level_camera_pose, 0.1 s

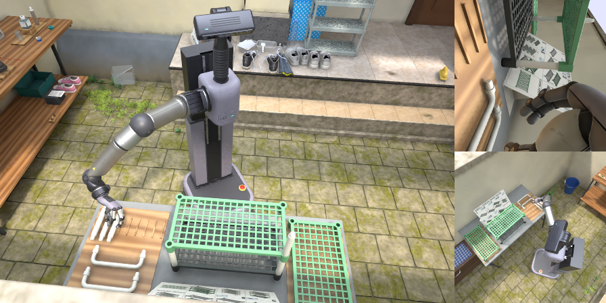R -421 1080 595, -2 71 -70, 93 -24 -27, 33, tips 13 17 104, 20 62 106, 6 62 105, -8 34 55. Base. Camera 1196, 1 74 67, 100 -2 0
R395770399498571430593476473033t500500500i500500500m500500500r500500500 B500500500

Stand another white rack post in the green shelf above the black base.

R388777401495574433598492483033
